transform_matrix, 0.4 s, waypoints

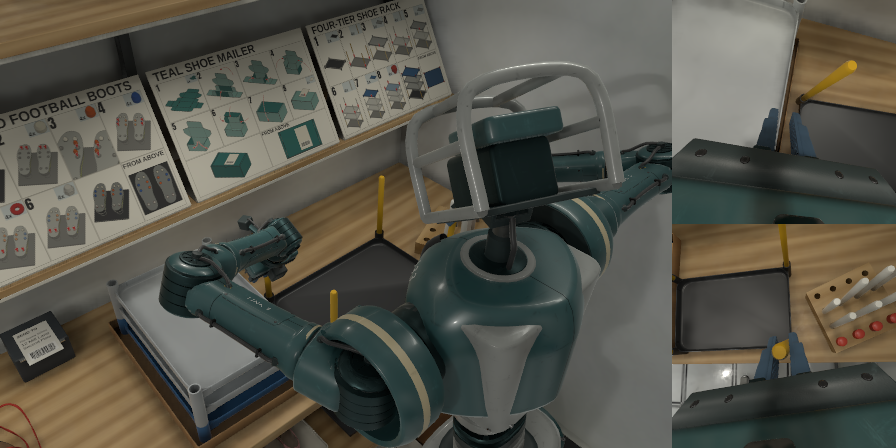R 403 -417 234, 52 6 -85, 14 -99 1, 15. L 576 40 213, 54 -4 -84, -7 -100 1, 18. Base. Camera -310 601 1127, 60 -53 -60, -67 -74 -1
right matrix: 0.844 0.137 0.518 0.403 0.122 -0.990 0.063 -0.417 0.522 0.010 -0.853 0.234; gripper: 0.015
left matrix: 0.840 -0.068 0.539 0.576 -0.052 -0.998 -0.044 0.040 0.541 0.009 -0.841 0.213; gripper: 0.018
base: 0.000 0.000 0.000

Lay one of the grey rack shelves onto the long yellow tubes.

right matrix: 0.888 0.140 0.439 0.401 0.129 -0.990 0.054 -0.416 0.442 0.009 -0.897 0.235; gripper: 0.000
